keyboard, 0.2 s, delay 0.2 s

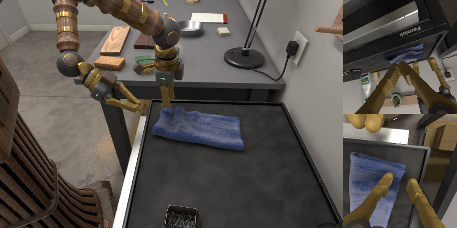R -18 423 527, 0 100 0, 23 0 97, 30. L -118 416 487, 79 58 -19, 23 0 97, 0. Camera 1353, -1 68 73, 100 2 0

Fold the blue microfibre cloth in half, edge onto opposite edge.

R> z3
